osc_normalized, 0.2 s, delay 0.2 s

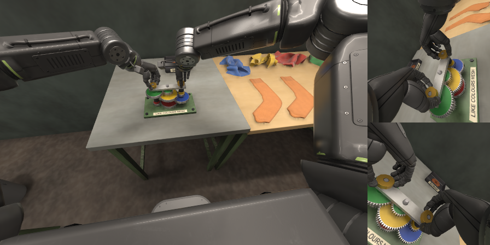R 575 -55 133, 0 1 -100, 100 0 0, 27, tips 10 19 105, 19 57 106, 3 60 105, -11 54 102, -24 56 91. L 574 60 135, 0 0 -100, -76 65 0, 25, tips 19 -22 104, 19 -60 105, 1 -59 105, -11 -55 102, -23 -57 91. Base. Camera 126 -9 454, 59 -8 -80, -14 -99 0

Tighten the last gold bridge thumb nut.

[-0.037, -0.120, 0.118, 0.000, 0.000, 0.000, 0.10, 0.000, -0.033, -0.001, -0.006, 0.029, -0.006, 0.000, 0.022, 0.000, 0.000, 0.035, 0.000, 0.000, 0.035, 0.000, -0.015, 0.056, 0.119, 0.000, 0.003, 0.041, 0.14, -0.007, 0.033, 0.000, 0.000, -0.022, 0.000, 0.000, -0.030, 0.000, 0.000, -0.035, 0.000, 0.000, -0.035, 0.000, 0.000, 0.000, 0.000]
